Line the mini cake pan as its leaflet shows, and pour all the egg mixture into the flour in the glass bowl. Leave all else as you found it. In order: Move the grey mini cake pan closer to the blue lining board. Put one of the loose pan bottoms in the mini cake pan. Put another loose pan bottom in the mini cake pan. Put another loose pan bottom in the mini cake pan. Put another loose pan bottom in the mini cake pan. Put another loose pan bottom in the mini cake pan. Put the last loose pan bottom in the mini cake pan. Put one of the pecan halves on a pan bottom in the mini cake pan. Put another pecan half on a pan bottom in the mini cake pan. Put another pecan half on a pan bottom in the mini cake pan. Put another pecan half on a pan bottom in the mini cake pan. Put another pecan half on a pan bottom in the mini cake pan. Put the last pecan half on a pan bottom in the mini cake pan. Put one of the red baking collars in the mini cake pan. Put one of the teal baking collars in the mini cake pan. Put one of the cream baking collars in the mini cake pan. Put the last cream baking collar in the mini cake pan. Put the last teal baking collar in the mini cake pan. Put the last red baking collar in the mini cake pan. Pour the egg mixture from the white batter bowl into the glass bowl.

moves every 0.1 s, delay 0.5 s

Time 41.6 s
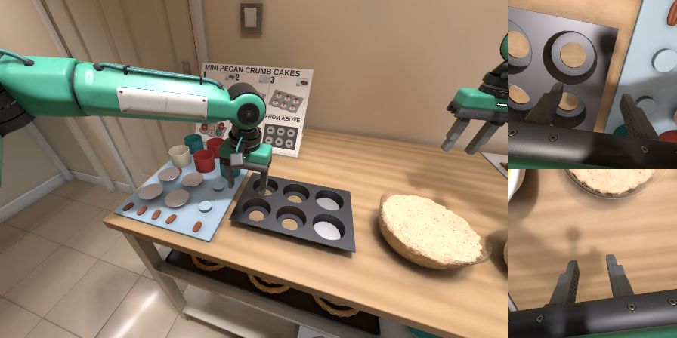C538 R618564347500600500405500531036e653535265 L491589345500600500405500530074e403519315 E499538

L455502521e478510490
L462504517e483510493
L477503510e491507497
Le498501499
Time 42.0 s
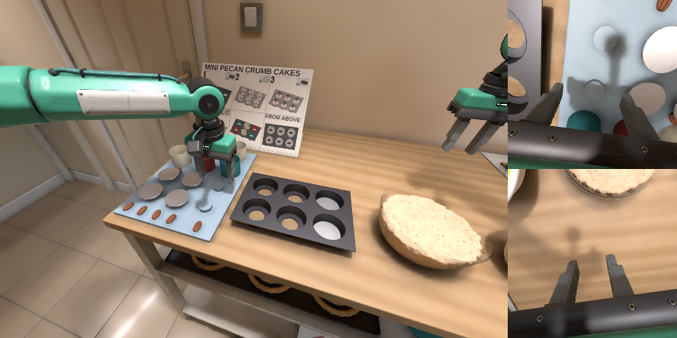C538 R619564347500600500405500531036e653535265 L470589356500600500405500530074e388523310 E499538

hold
hold
L500507499
L500514499500501500500
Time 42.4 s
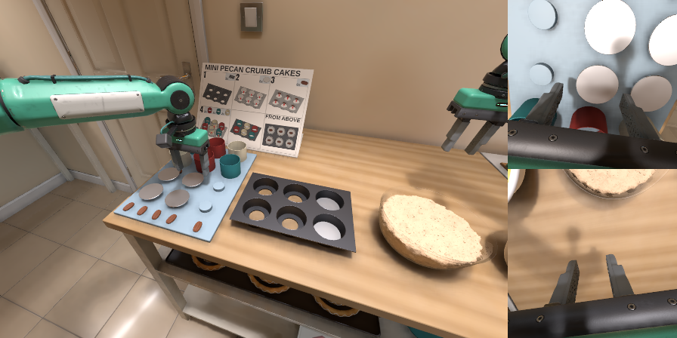C538 R619564347500600500405500531036e653535264 L454591363500600500405500530074e380527306 E499538

L500517499
L499515498
L499511498
L499505499
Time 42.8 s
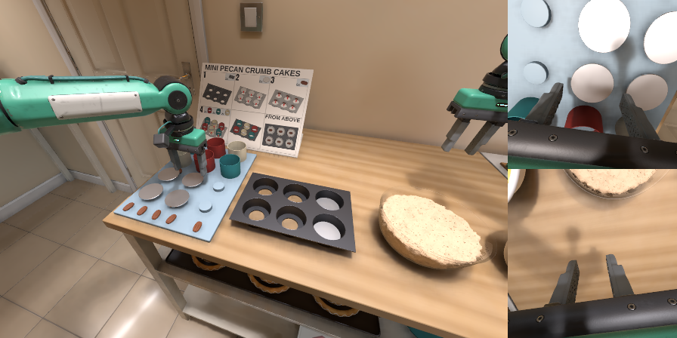C538 R619564347500600500405500531036e653535265 L454592363500600500405500530074e380527306 E499538

hold
hold
L500500499500500500486
hold
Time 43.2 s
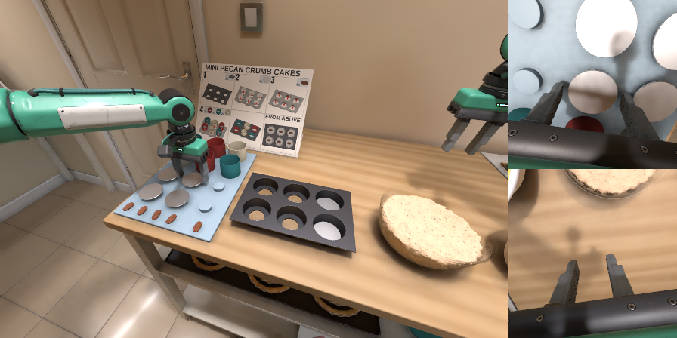C538 R619564347500600500405500531036e653535264 L454599363500600500405500531074e380530307 E499538

L499499499
hold
L499499499500500500496
hold
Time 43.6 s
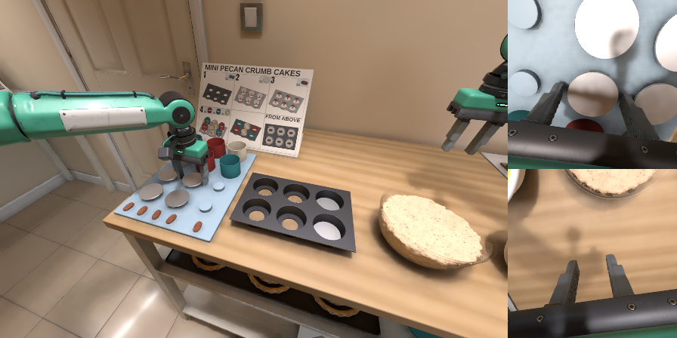C538 R619564347500600500405500531036e653535264 L454599363500600500405500531064e380530308 E499538

hold
L512487496
L526475493
L539478490e526485511
L548488488e533487515
L551495487e537492517
L552498487e538495516
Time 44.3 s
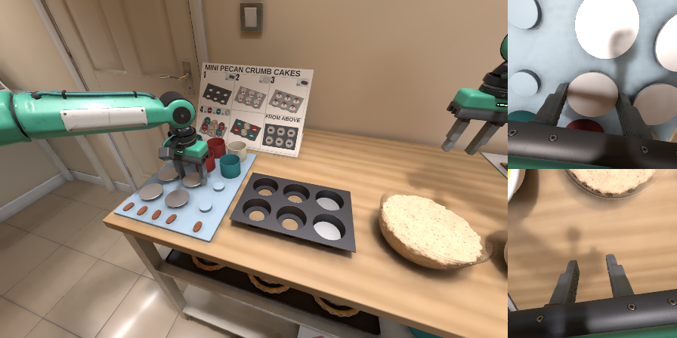C538 R619564347500600500405500531036e653535264 L457597362500600500405500531063e382529308 E499538

L552499487e540496515
L552498487e542497514
L552499487e543498513
L551500487e544499511
